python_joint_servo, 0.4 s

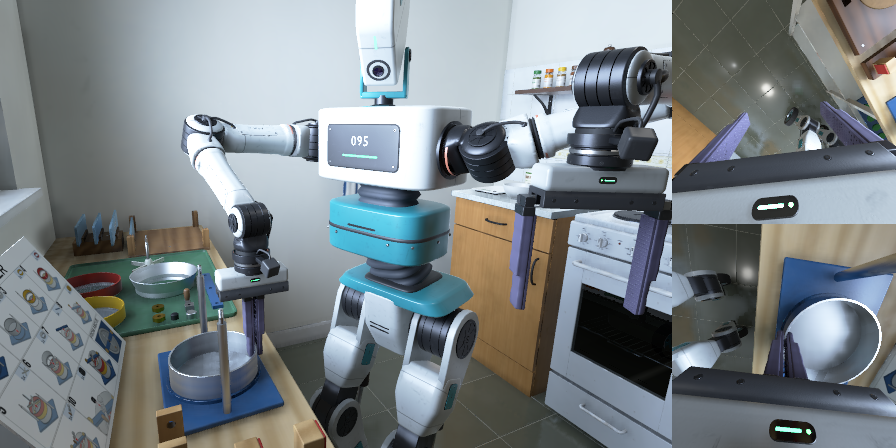R joints 95 12 -119 97 -88 63 12, 412 -32 53, 0 -1 -100, 94 -34 1, 3. L joints 42 117 -37 122 112 -87 54, 270 470 274, 0 0 -100, 64 -77 0, 128. Torso joints 368. Base. Camera 812 584 484, -69 -68 -24, -70 71 1
right.servo_j([1.663, 0.215, -2.070, 1.686, -1.534, 1.095, 0.216])
right.gripper.move(0.003)
left.servo_j([0.739, 2.046, -0.638, 2.123, 1.947, -1.517, 0.935])
left.gripper.move(0.128)
torso.move(0.368)
base.move(0.000, 0.000, 0.000)

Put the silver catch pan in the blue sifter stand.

right.servo_j([1.661, 0.214, -2.071, 1.684, -1.536, 1.094, 0.216])
right.gripper.move(0.035)
left.servo_j([0.739, 2.046, -0.637, 2.122, 1.947, -1.518, 0.936])
